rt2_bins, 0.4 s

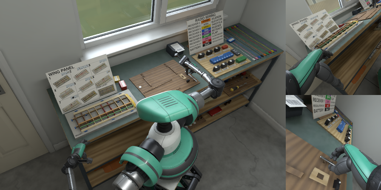R 215 -763 902, -1 -6 -100, -38 -92 6, 19, tips 15 30 125, 24 63 125, 6 64 125, -10 40 66, -21 39 59. L 423 205 874, -4 -36 -93, -62 74 -26, 96, tips 15 12 123, 21 -106 124, 4 -106 125, -13 -107 122, -28 -104 102. Base. Camera -156 567 2106, 34 -57 -75, -84 -55 4

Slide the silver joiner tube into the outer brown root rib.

0 128 128 120 128 128 128 206 128 128 128 128 128 128 128 128 128 128 128 128 128 128 128 128 128 128 128 128 128 0 128 128 128 128 128 128 128 128 128 128 128 128 128 128 128 128 128 128
